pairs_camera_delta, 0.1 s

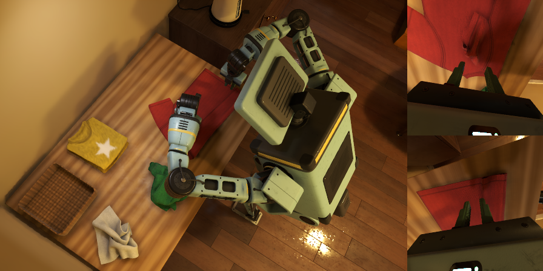R 123 -240 1561, -10 37 93, 82 56 -13, 22. L -73 -41 1436, -9 39 92, 76 62 -19, 47. Base. Camera 1412, 10 -37 -92

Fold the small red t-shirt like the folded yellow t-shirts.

R: position x=+24 y=+11 z=+2 rotation rx=-0.5 ry=+0.1 rz=-0.1 grip=-4 | L: position x=+6 y=-22 z=+20 rotation rx=-1.5 ry=+2.9 rz=+5.7 grip=-5 | base forward=+0 left=+0 turn_left=+0.0
